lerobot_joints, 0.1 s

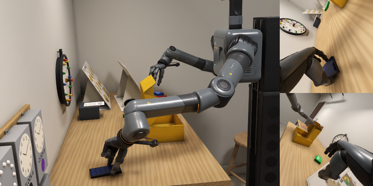R joints -18 46 26 124 108 -71 -52, 438 -302 960, 25 44 -86, 44 74 50, 58, tips 16 9 124, 27 83 124, 6 83 124, -13 40 67. L joints 31 52 -5 51 90 -67 -101, 639 528 820, 41 12 -90, -40 91 -6, 33, tips 16 -12 124, 27 -81 125, 6 -44 67, -13 -41 59. Torso joints 643. Base. Camera 493 1548 1331, 2 -97 -23, -100 -1 -5
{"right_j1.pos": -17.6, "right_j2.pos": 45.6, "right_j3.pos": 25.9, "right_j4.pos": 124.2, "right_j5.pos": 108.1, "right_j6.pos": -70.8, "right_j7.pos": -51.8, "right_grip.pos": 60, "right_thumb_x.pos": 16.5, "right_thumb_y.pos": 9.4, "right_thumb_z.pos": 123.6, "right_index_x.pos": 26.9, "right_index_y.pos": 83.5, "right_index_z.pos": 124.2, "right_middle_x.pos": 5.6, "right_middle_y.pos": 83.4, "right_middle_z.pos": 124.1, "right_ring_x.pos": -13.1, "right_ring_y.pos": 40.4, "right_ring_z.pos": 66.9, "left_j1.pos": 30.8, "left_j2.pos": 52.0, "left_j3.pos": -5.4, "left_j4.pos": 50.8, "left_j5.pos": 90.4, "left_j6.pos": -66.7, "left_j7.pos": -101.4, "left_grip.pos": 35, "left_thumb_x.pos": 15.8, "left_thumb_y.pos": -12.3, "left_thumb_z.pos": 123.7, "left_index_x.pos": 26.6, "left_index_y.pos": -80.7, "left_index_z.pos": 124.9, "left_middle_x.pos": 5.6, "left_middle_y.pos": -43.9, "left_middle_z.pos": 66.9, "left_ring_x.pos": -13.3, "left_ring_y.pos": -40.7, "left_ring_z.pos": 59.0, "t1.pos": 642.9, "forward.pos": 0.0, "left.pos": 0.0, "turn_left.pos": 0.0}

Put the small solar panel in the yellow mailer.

{"right_j1.pos": -17.6, "right_j2.pos": 45.5, "right_j3.pos": 26.0, "right_j4.pos": 124.2, "right_j5.pos": 108.1, "right_j6.pos": -70.9, "right_j7.pos": -51.9, "right_grip.pos": 60, "right_thumb_x.pos": 16.6, "right_thumb_y.pos": 9.4, "right_thumb_z.pos": 123.5, "right_index_x.pos": 26.8, "right_index_y.pos": 83.1, "right_index_z.pos": 124.3, "right_middle_x.pos": 5.6, "right_middle_y.pos": 83.0, "right_middle_z.pos": 124.6, "right_ring_x.pos": -13.2, "right_ring_y.pos": 39.8, "right_ring_z.pos": 66.6, "left_j1.pos": 29.6, "left_j2.pos": 54.0, "left_j3.pos": -5.5, "left_j4.pos": 54.8, "left_j5.pos": 91.2, "left_j6.pos": -67.1, "left_j7.pos": -98.3, "left_grip.pos": 19, "left_thumb_x.pos": 17.9, "left_thumb_y.pos": -25.5, "left_thumb_z.pos": 122.6, "left_index_x.pos": 25.7, "left_index_y.pos": -67.3, "left_index_z.pos": 123.8, "left_middle_x.pos": 5.6, "left_middle_y.pos": -43.9, "left_middle_z.pos": 63.9, "left_ring_x.pos": -13.3, "left_ring_y.pos": -41.7, "left_ring_z.pos": 56.8, "t1.pos": 643.6, "forward.pos": 0.0, "left.pos": 0.0, "turn_left.pos": 0.0}
